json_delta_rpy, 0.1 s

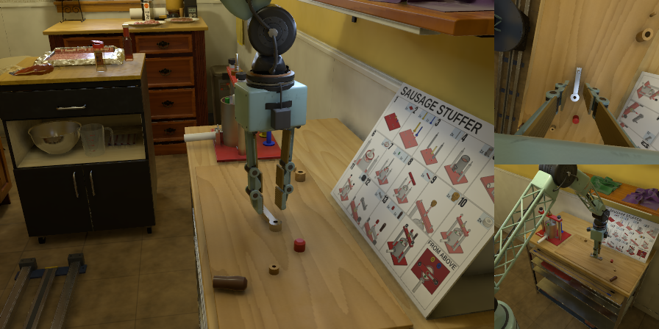R 831 -138 930, 0 -2 -100, 98 19 0, 38. Base. Camera 656 -947 1378, 14 90 -41, 99 -16 -1

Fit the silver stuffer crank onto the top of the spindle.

{}
